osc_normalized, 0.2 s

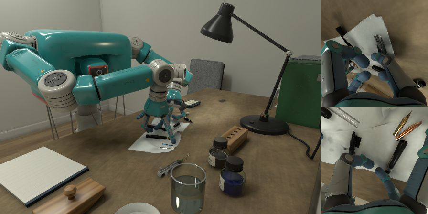R 476 -18 14, -19 3 -98, -11 -99 -1, 8, tips 0 -10 111, 97 0 108, 0 11 111, -92 0 112. L 455 86 11, 19 -51 -84, -62 59 -51, 6, tips 0 0 123, 20 0 91, 0 -19 91, -19 0 91. Camera 930 -500 315, -63 72 -31, 75 66 -1

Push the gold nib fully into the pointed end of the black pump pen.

[0.012, -0.023, -0.003, 0.000, 0.000, 0.000, 0.87, 0.000, 0.000, 0.000, 0.000, 0.000, 0.000, 0.000, 0.000, 0.000, 0.000, 0.000, 0.000, 0.000, 0.000, 0.000, 0.000, 0.000, 0.000, 0.78, 0.000, 0.000, 0.000, 0.000, 0.000, 0.000, 0.000, 0.000, 0.000, 0.000, 0.000, 0.000]
